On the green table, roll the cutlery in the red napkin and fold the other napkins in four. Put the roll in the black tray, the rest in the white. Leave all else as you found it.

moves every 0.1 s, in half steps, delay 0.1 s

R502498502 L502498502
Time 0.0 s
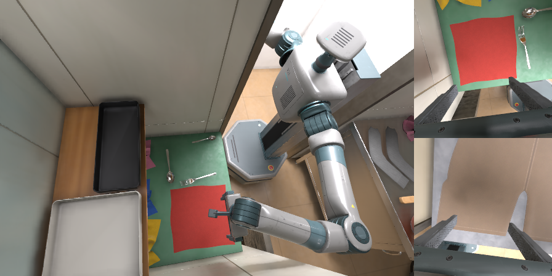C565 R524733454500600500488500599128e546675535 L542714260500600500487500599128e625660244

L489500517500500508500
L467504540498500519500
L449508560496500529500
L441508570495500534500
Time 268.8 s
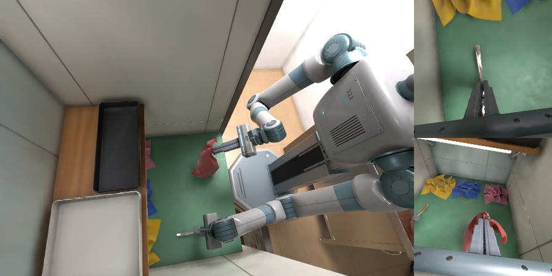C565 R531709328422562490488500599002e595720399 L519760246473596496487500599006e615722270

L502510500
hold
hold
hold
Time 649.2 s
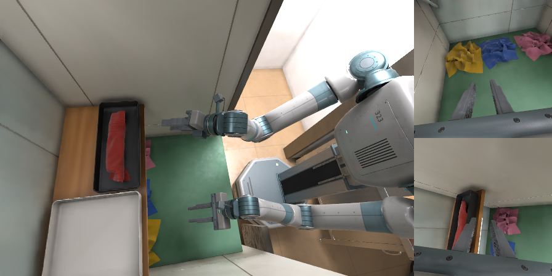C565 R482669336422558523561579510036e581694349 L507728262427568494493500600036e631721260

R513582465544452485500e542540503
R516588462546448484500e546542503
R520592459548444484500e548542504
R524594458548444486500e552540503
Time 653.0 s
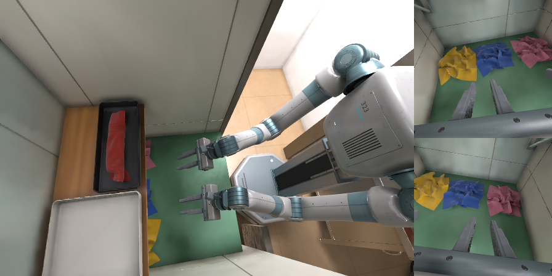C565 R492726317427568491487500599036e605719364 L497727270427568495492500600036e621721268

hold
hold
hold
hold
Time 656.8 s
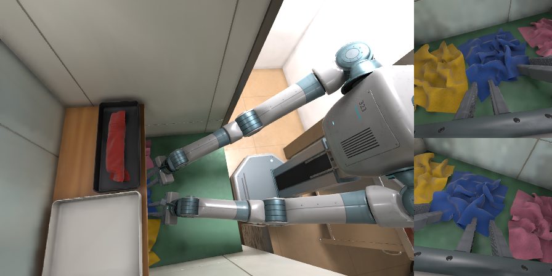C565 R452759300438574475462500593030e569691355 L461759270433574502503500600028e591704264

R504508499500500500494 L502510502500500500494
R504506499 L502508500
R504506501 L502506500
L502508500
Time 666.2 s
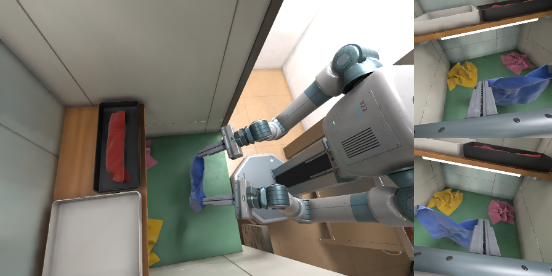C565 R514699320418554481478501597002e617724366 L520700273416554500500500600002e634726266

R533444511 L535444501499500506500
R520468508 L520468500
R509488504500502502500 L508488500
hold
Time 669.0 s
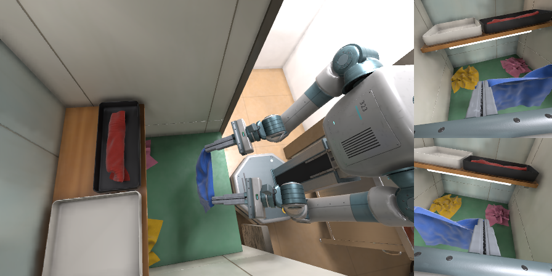C565 R520689322415550483481500598002e618723363 L526690273414550500500501600002e632725267

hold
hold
R499510504500500498500 L500512498
R495524507502500498500 L497524495502498498500
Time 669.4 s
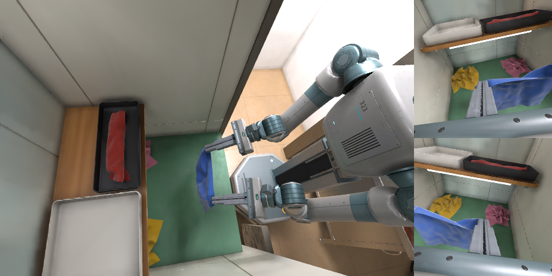C565 R520689322415550483481500598002e618723363 L526690273414550500500501600002e632725267

R491534508501500496500 L494534491501498496500
R491536508 L494532491
R489534506 L492534491499498496500
R487534505502500498500 L488536492499498496500
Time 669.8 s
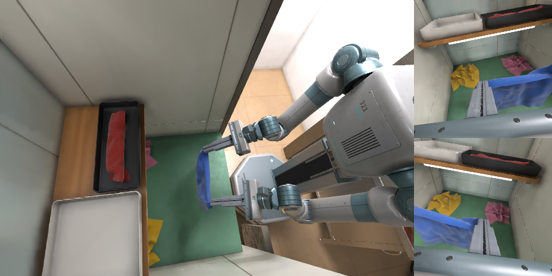C565 R518695323416552483481500598002e619724366 L525695271415552499499500600002e635726266

R480536504501500496500 L482536494499498496500
R474538501501500494500 L474536493499498496500
R467538501501500494500 L468536494499498496500
R465538497501500496500 L464536493501500494500
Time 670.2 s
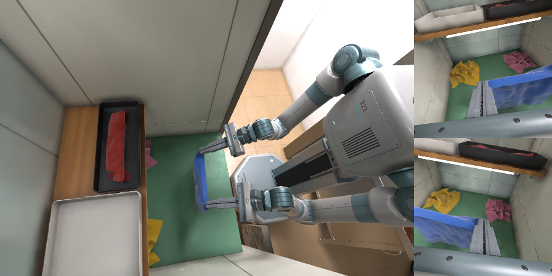C565 R515702323418554484481500598002e620725368 L521702270416554498498500600002e637726265

R465536497501500496500 L464538493501500494500
R465536497501500496500 L464536493
R463536498501500496500 L464536495499498496500
R463536498503500495500 L464536495499500494500
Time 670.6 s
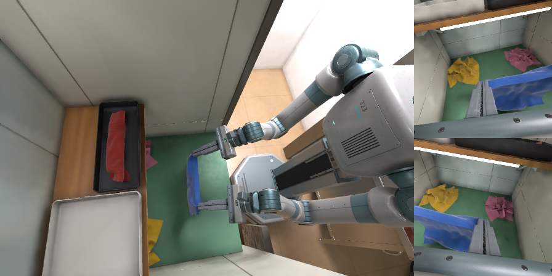C565 R508709322420557484481501598002e617724369 L514709269418557499498500600002e634726264

R463538498503500493500 L464536495499500494500
R462538496 L464538493501500494500
R462536496501500494500 L464538493
R465536497e472492504 L464536493499498496500
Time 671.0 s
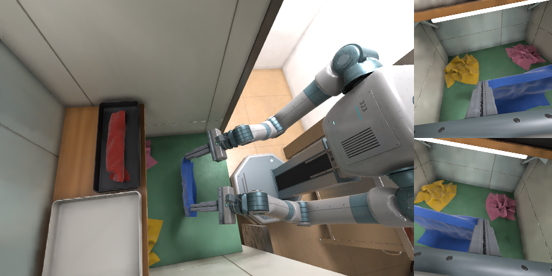C565 R500716322422560484480500598002e614723369 L507717268420560499498500600002e630725263

R465536497501500496500e470490504 L464536495499498494500
R465536497501500496500 L464536495499500494500
R467536497501500494500 L466536495499500494500
R473536498 L474536495501500496500
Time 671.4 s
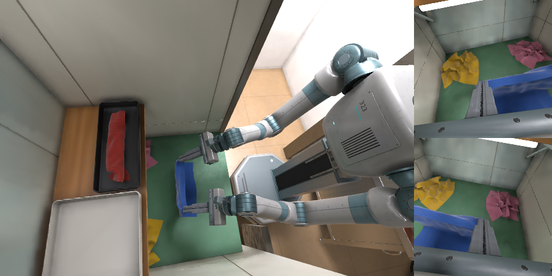C565 R494723321424563484480501598002e609722369 L500724267422563498498500600002e626723263

R484534499501500496500 L485534497501500496500
R496532501503500495500 L498532498499500496500
R509532502503500493500 L508532500499500494500
R519532504 L519532502499498494500
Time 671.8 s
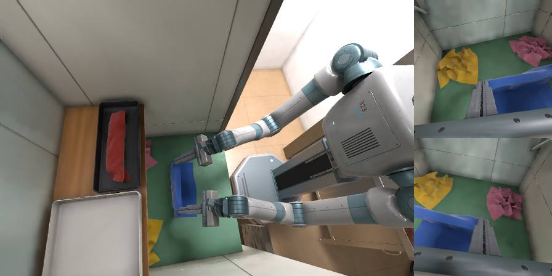C565 R490730320426565485480501598002e607721369 L496731267424565499498500600002e624723262

R528532504501500496500 L527532502501498494500
R534532507501500496500 L536532505
R540530506501500494500 L540532504499500494500
R544532507503500493500 L544532505499500494500
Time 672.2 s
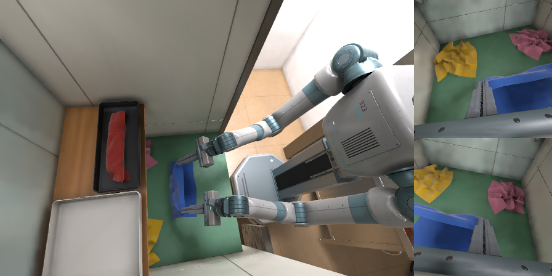C565 R494736321428568485480501598002e611722370 L500737267427568499498500600002e628724263

R546532507 L546532505499500494500
R547534509503500495500 L546532507501500494500
R547532509501500494500 L546532507
R542530507501500494500 L542530505499500494500
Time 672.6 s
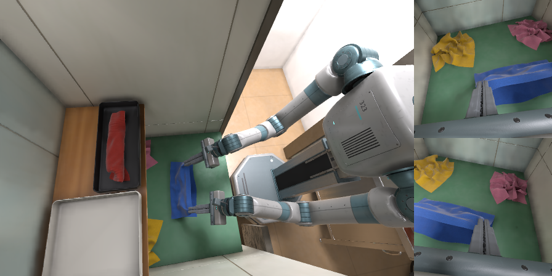C565 R502743322430570486480500598002e618725371 L508743268429571499498500600002e635726263

R530520506 L529520502
R515510503 L515508501
hold
L502498500500498500500
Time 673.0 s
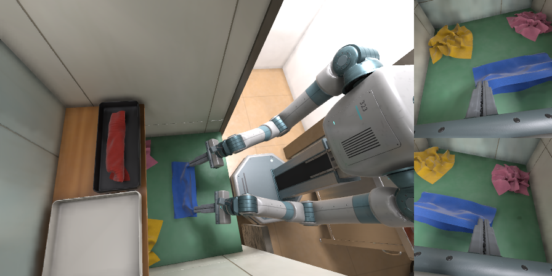C565 R507747323432572486480501598002e622726372 L514747269431572499499500600002e640727264

hold
hold
hold
hold
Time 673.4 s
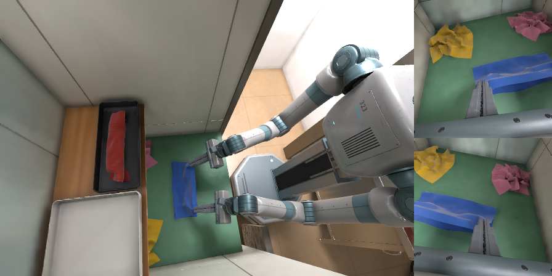C565 R507747322432572486480501598002e623726372 L514747269431572498498500600002e640727264

R502510502 L498510498
R502522502502502498500 L494524499500500498500
R502532502 L492532500
R502532502502500498500 L492532500500500498500
R504534501 L492532500500500498500
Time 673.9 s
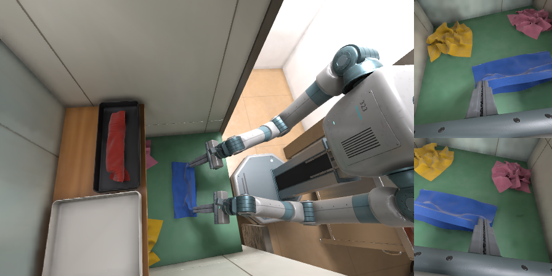C565 R507750322433573487481501598002e623726372 L513751269432573499498500600002e640727264

R504534501502500498500 L494532499499500496500
R504534501 L493532497
R502530502502500498500 L493532497
R502520502500500498500 L496522499
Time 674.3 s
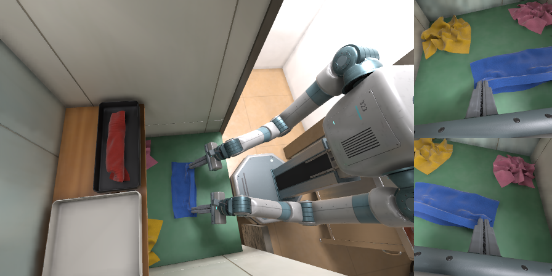C565 R508757322434574487481500598002e624726372 L511757269433574499498500600002e639727264

hold
hold
hold
R490472500500500502500 L493472497
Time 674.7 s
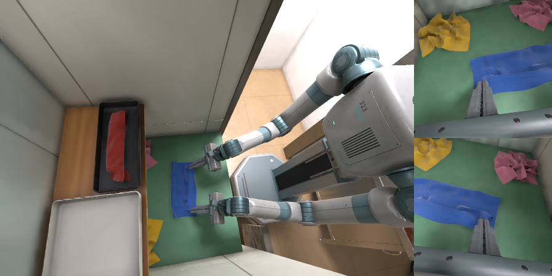C565 R508760322435575487481501598002e624726372 L510760269433574499498500600002e639727264

R477446499499500504500 L483446495501500504500
R467426497499500506500 L474426495499500506500
R467424497500500508500e458490497 L472424496500498508500
R467424497500500508500 L471424496500498508500
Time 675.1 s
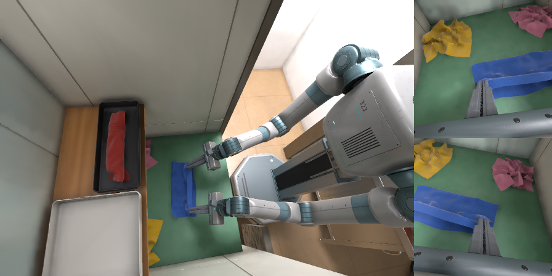C565 R504752322433573486481501598002e621726371 L508753268432573499499500600002e636726263

R465426497500500508500 L470426494500498508500
R461432498499500506500 L466430495499500506500
R458438497499500506500 L462436494499500506500
R458446497499500506500 L460444494499500506500
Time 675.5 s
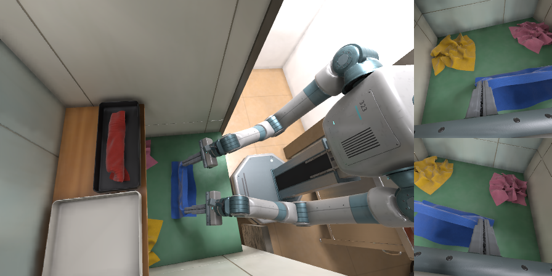C565 R497739321430570486481500598002e613723370 L502740267429570499498500600002e629724263

R460458496 L460458494499500506500
R464476495 L464478493
R467494497 L466494495500500500500
R471514498500500498500 L470512494
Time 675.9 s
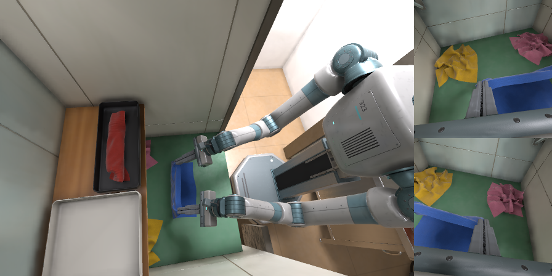C565 R490732320428568485480500598002e606720368 L494732267426568499498500600002e622722262

R473522498502500498500 L472520496499498496500
R479528498501500496500 L479528496499498496500
R485530499 L485528497499498496500
R496532501501500496500 L495532497499500496500
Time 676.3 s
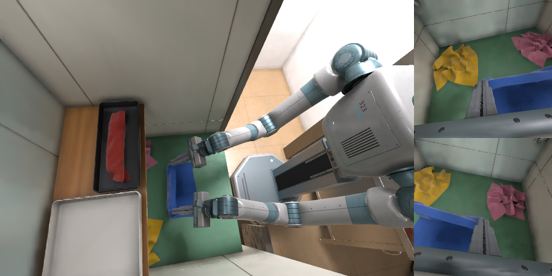C565 R484735320429569486480500598002e602719368 L489736266428569499498500600002e617720262

R506534501501500496500 L506534499499500496500
R517536503501500496500 L516534501499500494500
R526538505501500496500 L527536502
R534536507501500496500 L535534503499500494500
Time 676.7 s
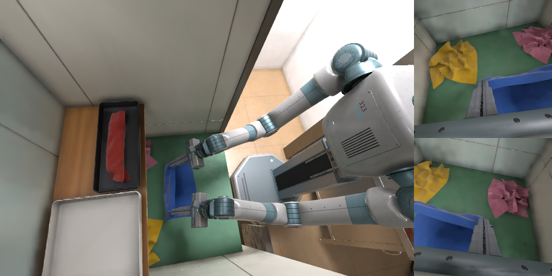C565 R484741320431571486480500598002e602719368 L489742266430571499498500600002e617720262

R542536507501500496500 L542534503
R548534506501500496500 L546534505499498496500
R551534508501500496500 L550534506499498496500
R551532508501500496500 L550532506
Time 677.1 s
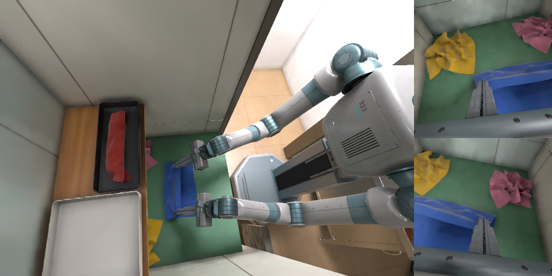C565 R491748320433573486480501598002e608721369 L495748267432573499498500600002e623722262

R549530508 L548530506501500496500
R542526507502502498500 L542526505
R540526506 L538524504
R536524505 L534522505
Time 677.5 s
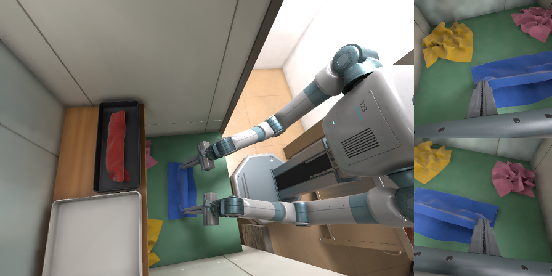C565 R499753321434574486480501598002e616724370 L504754268433575499498500600002e631725263

R534522505 L532522506
R532518506 L530518506
R530518506 L528518504
R521512504 L519512502
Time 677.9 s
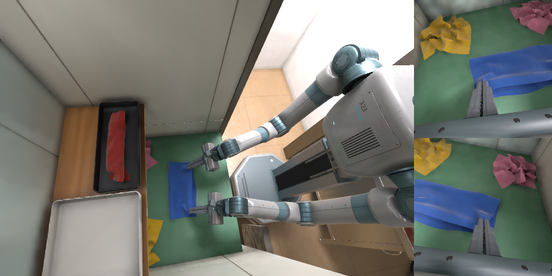C565 R505758322435575487481501598002e622726371 L509758269434575499498500600002e637727264

hold
hold
hold
hold
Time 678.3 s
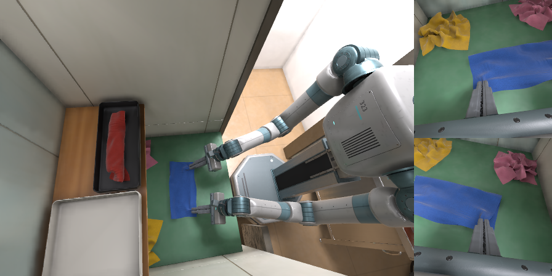C565 R508759322435575487481500598002e624727372 L512760269434575499498500600002e639727264

R501496506 L502496498
R502496508 L503496493
R500496510 L502496491
R500496510 L502496491
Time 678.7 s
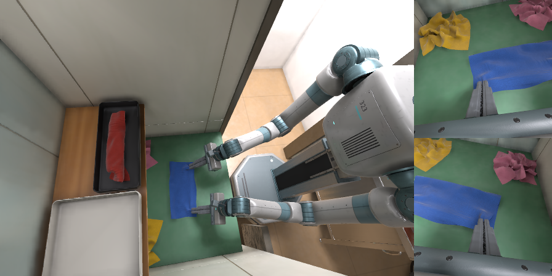C565 R508759323435575487481501598002e624727372 L512760268434575499498500600002e639727263

R502492512 L502492491
R505486513 L505486493
R512476516 L505478495
R516466517 L506470499
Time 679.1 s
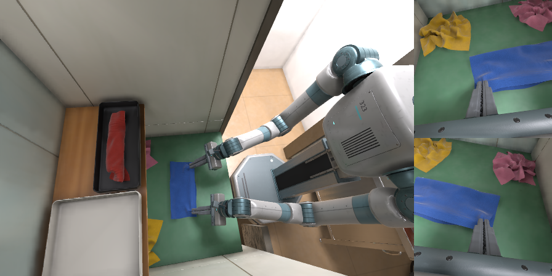C565 R508758324435575486481501598003e625727373 L512758268434575500499499600002e639727263

R523458522502500500490 L501466506
R529456529e508502519 L495462513
R535458540504506499500e516504519 L481468528496496501500
R541460547504510499500 L468474543496494501500
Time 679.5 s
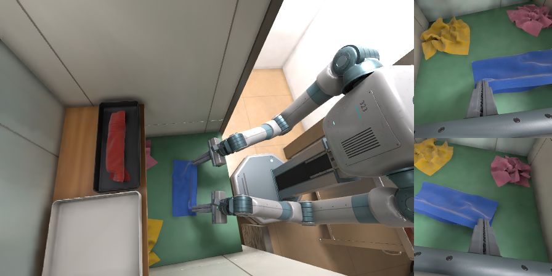C565 R512750326435575486480502598002e626727375 L512753271434575500499499600002e638727264

R548464553504514499500 L455482559496492501500
R553466556502514500500 L447488568498492500500
R555468558502516502500 L448494572498494500500e444478553
R555468558502516500500 L453498567498494500500e444480526
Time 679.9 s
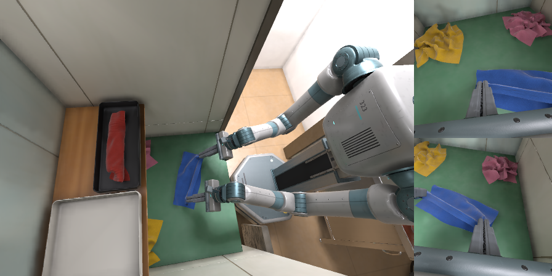C565 R520744334434575490488502599002e632728377 L504750282434575498495499600002e631724273

R555470558504516499500 L462508553e457484509
R557472557504514499500 L471518537e466488495
R558476559506514499500 L483528524e478492484
R556478560505514497500 L488532513e485496487
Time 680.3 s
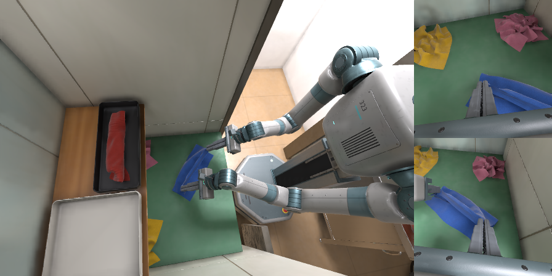C565 R529739342432574495496503600003e641729379 L498752294434575498495498600002e623722277

R543486550 L489524494e490498492
R531492539
hold
hold
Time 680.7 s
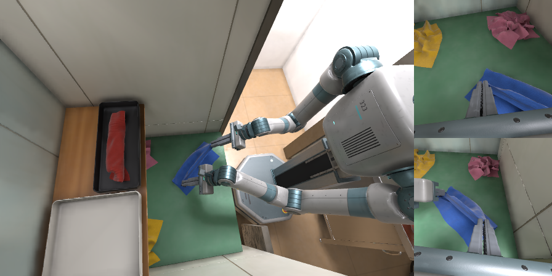C565 R533737346432573496499505600004e646729381 L499755300435576502497495600002e622722276

hold
hold
hold
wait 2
R511486514515502495500 L492490461483488508500
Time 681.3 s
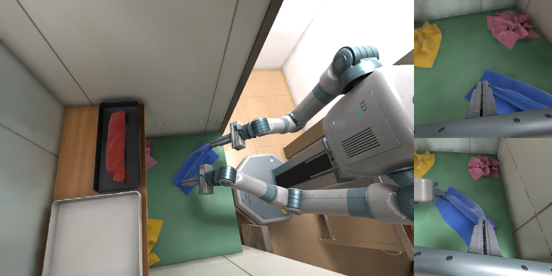C565 R533737346432573496499505600004e646729381 L499755300435576502498495600002e622722276

R505478503520500496500 L502470461478486511500
R501468496520498498500 L512452459478486513500
R498462490513498501500 L515444456484490514500
R496456489507498505500 L521440453490494512500
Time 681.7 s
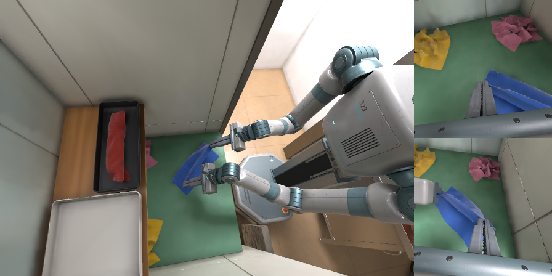C565 R532734344432573499497498600003e643729378 L501748297432573494494502600002e625722277

R495454487505498505500 L524438448494496511500
R495452485503496505500 L526434450496498511500
R493452485501496506500 L528434451496498511500
R492452483502496508500 L529434453496498511500
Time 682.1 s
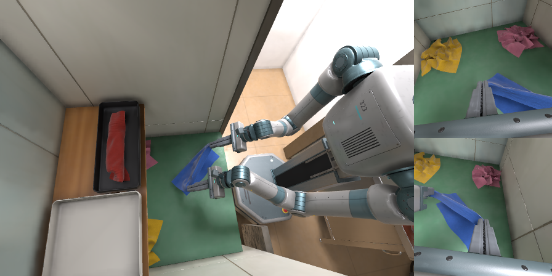C565 R530727341429571498494497600002e639729375 L506737290427568493493503600002e629724273

R492452483502496508500 L529434455498498511500
R492450483502496508500 L529432455498498509500
R492450483502496508500 L530432457498498509500e507502466
R492448483502496508500 L530432457498498509500e505502466
